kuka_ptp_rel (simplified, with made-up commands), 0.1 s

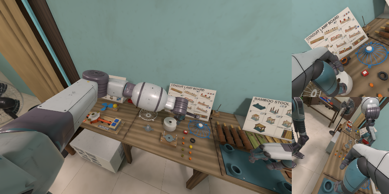R joints 72 85 -76 108 119 -63 -74, 485 -428 1020, 1 0 -100, 8 100 0, 27, tips 21 25 154, 22 91 155, 9 55 92. L joints 94 28 -103 108 42 -70 87, 663 -42 980, 0 -1 -100, -100 9 0, 37, tips 21 -29 153, 34 -87 155, 9 -87 154. Torso joints 555. Base. Camera 127 29 1550, 76 27 -60, 34 -94 0

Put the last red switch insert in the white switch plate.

R: PTP_REL {A1 -0.04, A2 0.27, A3 0.00, A4 0.26, A5 0.13, A6 0.23, A7 -0.06}
R: GRIP(27.1)
L: PTP_REL {A1 -1.13, A2 -2.47, A3 -0.26, A4 -2.56, A5 -0.88, A6 -0.62, A7 1.12}
L: GRIP(36.9)
